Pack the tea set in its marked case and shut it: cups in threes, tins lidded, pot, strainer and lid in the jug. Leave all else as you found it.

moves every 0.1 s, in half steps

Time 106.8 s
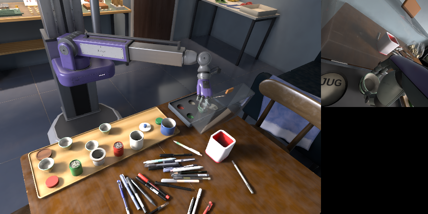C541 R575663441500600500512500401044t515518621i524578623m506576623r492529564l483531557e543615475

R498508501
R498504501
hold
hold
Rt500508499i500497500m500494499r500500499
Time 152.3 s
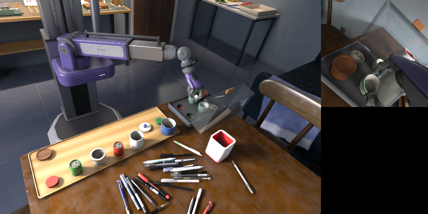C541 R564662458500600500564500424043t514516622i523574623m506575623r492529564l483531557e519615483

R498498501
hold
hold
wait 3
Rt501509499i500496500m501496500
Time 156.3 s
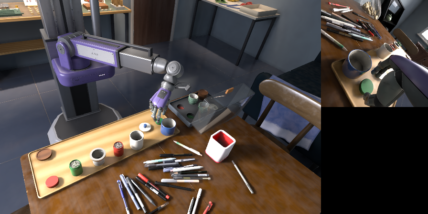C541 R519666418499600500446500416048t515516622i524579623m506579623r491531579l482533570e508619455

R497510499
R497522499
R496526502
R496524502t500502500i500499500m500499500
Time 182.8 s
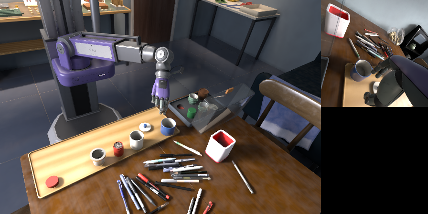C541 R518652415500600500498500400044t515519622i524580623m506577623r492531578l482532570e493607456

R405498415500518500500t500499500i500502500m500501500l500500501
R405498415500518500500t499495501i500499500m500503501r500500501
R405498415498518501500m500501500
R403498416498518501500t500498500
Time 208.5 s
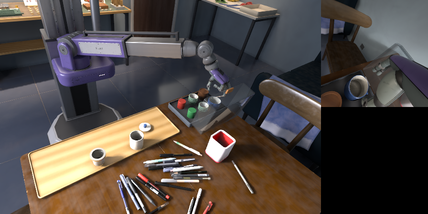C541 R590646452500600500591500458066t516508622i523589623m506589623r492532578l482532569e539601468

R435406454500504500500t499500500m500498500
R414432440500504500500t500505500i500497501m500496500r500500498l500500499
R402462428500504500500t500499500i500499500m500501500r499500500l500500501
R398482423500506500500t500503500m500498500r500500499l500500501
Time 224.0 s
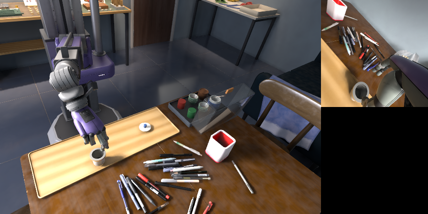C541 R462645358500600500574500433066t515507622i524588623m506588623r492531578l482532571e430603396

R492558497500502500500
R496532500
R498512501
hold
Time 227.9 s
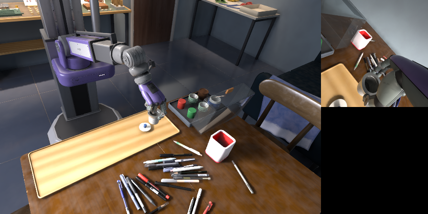C541 R513639396499600500576501435051t515513622i524579623m506579623r492529565l483531556e474596428

R600498576
R600498576502496499500
R602498575502496499500
R602498575
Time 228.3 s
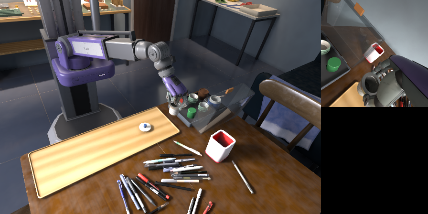C541 R536639412499600500578501438051t515513622i524579623m506579623r492529564l483531556e493595441

R600498576499496498500
R600496576
R600496576501498497500
R600496576501498497500
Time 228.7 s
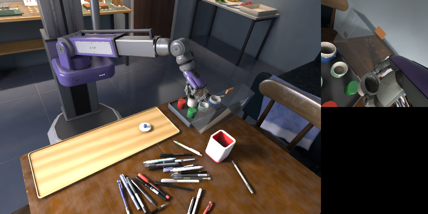C541 R558639428499600500579500439051t515513622i524579623m506579623r492529564l483531556e512595454

R600498576502496499500
R602498575
R598498572499498498500
R589504568499498498500
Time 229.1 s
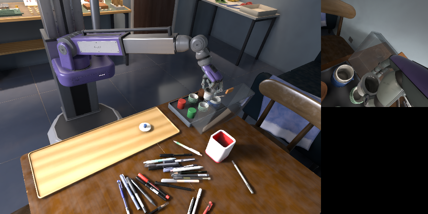C541 R580639444499600500580500440051t515513622i524579623m506579623r492529564l483531556e533594466

R576510559
R551518540
R524522522
R506516508
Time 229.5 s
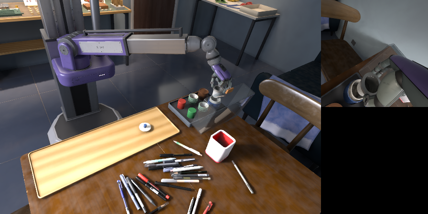C541 R592643453499600500581500441051t515513622i524579623m506579623r492529564l483531556e544598474

hold
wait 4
R497496499
hold
R497496499
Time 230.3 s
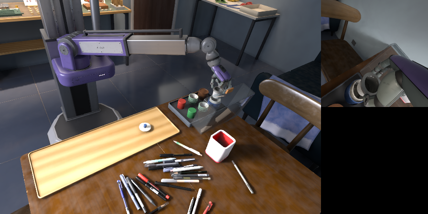C541 R592644453500600500581500441051t515513622i524579623m506579623r492529564l483531556e544599474

hold
hold
R497500499502498499500
R497504499504498498500
R497508499504500498500
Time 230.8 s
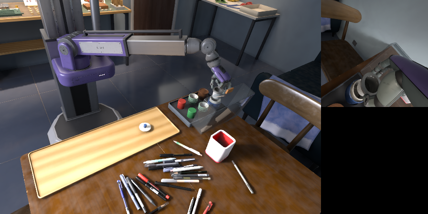C541 R592645453500600502581501441051t515513622i524579623m506579623r492529564l483531556e543599473

R497508499
R498506501
R498506501
R498508501
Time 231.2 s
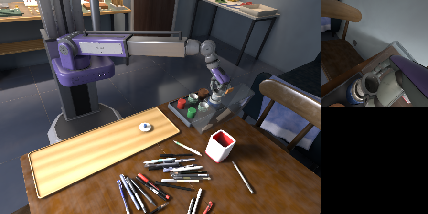C541 R592647453501600502581501441051t515513622i524579623m506579623r492529564l483531556e543601473

R497508499
R497510499
R498510501
R498508501
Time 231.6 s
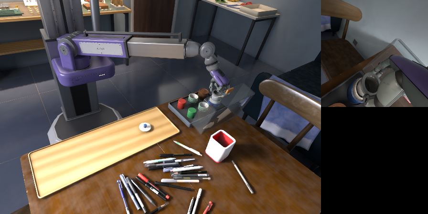C541 R592650453501600502581501441051t515513622i524579623m506579623r492529564l483531556e543603473

R496508502
R497508499
R497508499
R497508499t500515497i500492499m499493499r500500498
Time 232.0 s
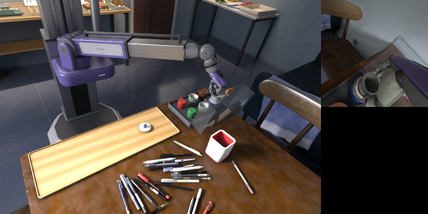C541 R592652453501600502581501441051t515513622i524579623m506579623r492529564l483531556e543605473

R498508501
R498508501
R498510501
R497510499
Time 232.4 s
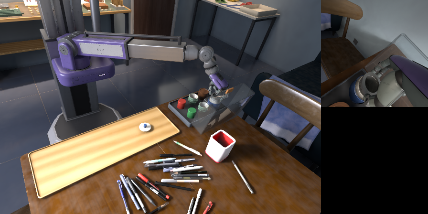C541 R592655453501600502581501441050t514514622i525580623m505580623r492529564l483531556e543608473

R497508499
R498508501
R498508501
R498508501
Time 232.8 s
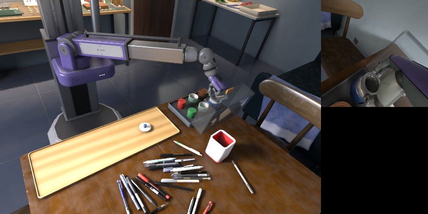C541 R592657453501600502581501441050t514514622i525580623m505580623r492529564l483531556e543610473

hold
hold
Rt502514498i498490500
hold
hold
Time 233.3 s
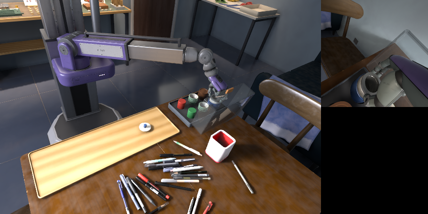C541 R592657453501600502581501441050t515514622i524580623m505579623r492529564l483531556e543610473

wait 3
Rt501508499i500495500m501496499r500500499
Rt500501500i500499500m500499500r500500499
Rt500499500i500501500m500501500r499500500
Rr499500500
Rt500499500i500501500m500501500r500500499
Rt500499500i500501500m500501500r500500499
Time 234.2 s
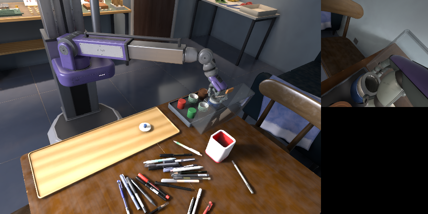C541 R592658453501600502581501441054t515512622i524582623m505581623r492529564l483531556e543610473

Rt500496500i500504500m500504500
hold
Rm500505500r500500503l500500503
Ri500502500r500499505l500500508
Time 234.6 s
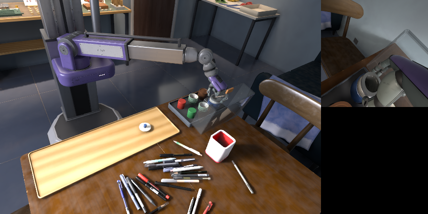C541 R592658453501600502581501441062t515508622i524585623m505586623r492529566l483530558e543610473

R497488499m501502500r500502509l500500506
R496474500498500501500i499500500l500501509
R487464495496500502500t500504500m501497500r499503508l500502509
R469464486t500508500i500496500m500493500
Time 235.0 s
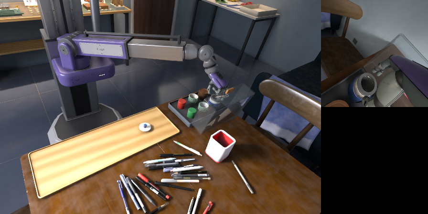C541 R591652452500600500581500441060t515510622i523586623m507585623r492531577l482531568e543607473

R444470472t500511500i500493500m500490500
R417482458500502500500t500509500i500492500m500489500
R401492449t500506500i500492500m500489500
R393496446500502500500t500504500i500493500m500489500
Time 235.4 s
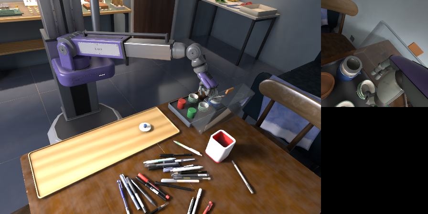C541 R573649443500600500580500440038t515520622i524576623m506571623r491532579l482532570e528604467

R392496444t500504500i500493500m500494500
R392498444500502500500t500505500i500492500m500496500
R391498442498504501500i500493500
R392498444t500505500
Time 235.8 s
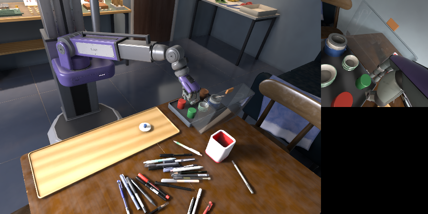C541 R550649431501600500579499439026t515525622i524567623m506566623r491532579l482532570e506604458

R392498444t500503499i500496499m500498499
R392498444501502502500t500504500i500499500m500499500
R392498444501504502500
R392500444m500501500
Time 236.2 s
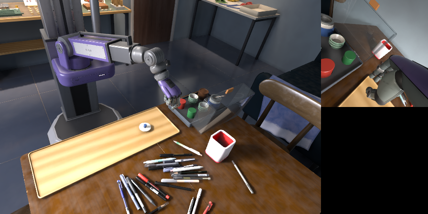C541 R527649419500600500578500438021t515529622i524566623m506565623r491532579l482532570e485605449

R393506446500502500500
R396516447
R405532453498502501500
R429548464
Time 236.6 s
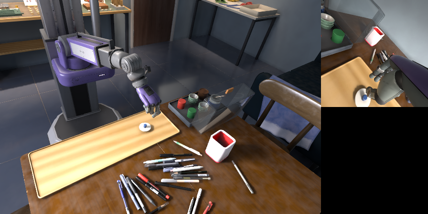C541 R506655408501600500578499437021t515530622i524566623m506566623r491532579l482532570e466609441

R455554476
R477546489501502502500
R491532495
hold
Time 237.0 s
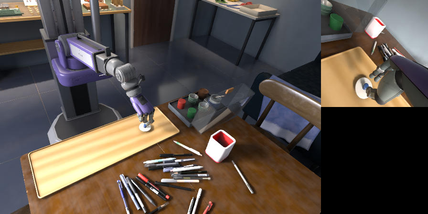C541 R502664406500600500577500436021t515530622i524566623m506566623r491532579l482532570e461617439

R498502501
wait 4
R500498500
hold
hold
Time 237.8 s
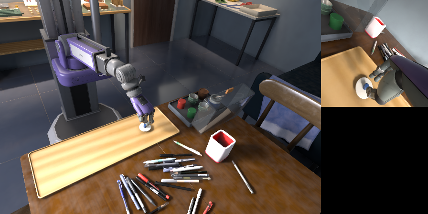C541 R502664406500600500577500436021t515530622i524566623m506566623r491532579l482532570e461617439

hold
R498510501
R498522501
R498526501
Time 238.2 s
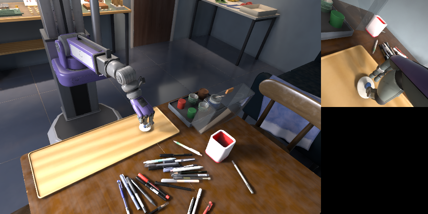C541 R502667406500600500577500436021t515530622i524566623m506566623r491532579l482532570e461619439

R498524501t500503499i500496499m500499500
R498514501t500506499i500493498m500495500
Ri500494499
Ri500498500m500495500
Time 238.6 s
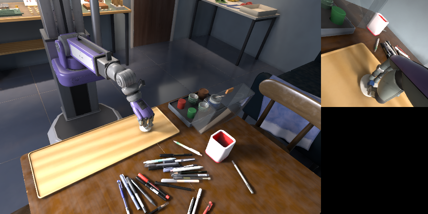C541 R502670406500600500577500436011t515534622i524560622m506561623r491532579l482532570e461622439

Rt500498500m500495500
Rt500501499i500502500m500499499
Rt500507498i499500500m500498499r500499496l501500498
Rt500507498l501499496
